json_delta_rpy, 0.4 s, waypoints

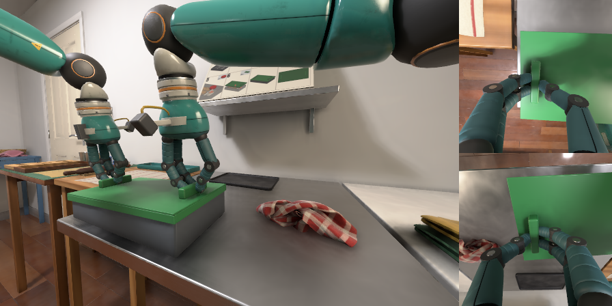R 406 212 84, 21 0 -98, -1 100 0, 7, tips 0 -14 145, 12 10 146, -12 10 146. L 402 445 75, 20 0 -98, -1 -100 0, 8, tips 0 12 145, 12 -13 146, -12 -12 146. Base. Head 24 4. Camera 176 37 160, 91 40 -7, 40 -92 0

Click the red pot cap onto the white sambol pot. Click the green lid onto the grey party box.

{"right": {"position": {"x": 0.9, "y": -3.9, "z": -1.5}, "rotation": {"roll": -0.3, "pitch": 0.3, "yaw": 0.1}, "grip": 0.00, "thumb": {"thumb_x": 0.0, "thumb_y": 24.4, "thumb_z": -12.9}, "index": {"index_x": 0.0, "index_y": -17.4, "index_z": -7.8}, "middle": {"middle_x": 0.0, "middle_y": -18.4, "middle_z": -8.5}}, "left": {"position": {"x": 0.7, "y": -3.8, "z": -0.5}, "rotation": {"roll": -0.1, "pitch": 0.1, "yaw": 0.0}, "grip": 0.00, "thumb": {"thumb_x": 0.0, "thumb_y": -21.7, "thumb_z": -10.9}, "index": {"index_x": 0.0, "index_y": 20.2, "index_z": -9.1}, "middle": {"middle_x": 0.0, "middle_y": 19.1, "middle_z": -9.0}}, "base": {"forward": 0.1, "left": 0.1, "turn_left": 0.0}}
